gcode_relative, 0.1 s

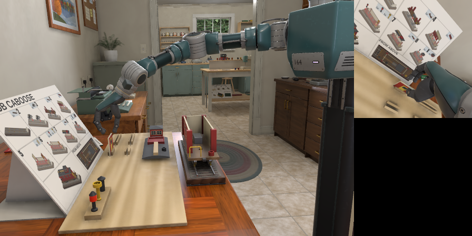R 731 -249 102, 0 -1 -100, 98 -21 0, 24, tips 15 28 125, 24 66 126, 6 66 125, -10 40 66, -22 39 59. Base. Camera 764 716 358, -28 -93 -23, -96 29 -3

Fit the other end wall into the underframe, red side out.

G91 G1 X-0.4 Y-0.3 Z-3.7 A0.0 B0.0 C0.0 S23.7
